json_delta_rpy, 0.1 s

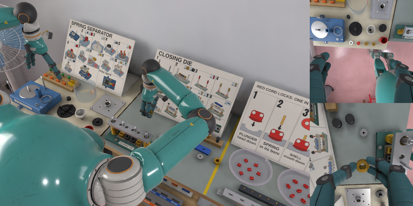R 488 -59 933, 1 0 -100, -100 1 -1, 19, tips 0 -17 145, 12 17 147, -12 19 147. L 309 321 1128, 0 0 -100, 0 -100 0, 126, tips 0 75 145, 12 -74 147, -12 -74 147. Base. Camera -233 -458 1794, 63 33 -70, 49 -87 3

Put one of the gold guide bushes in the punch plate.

{"right": {"position": {"x": -9.4, "y": 11.5, "z": 10.1}, "grip": 0.03}}
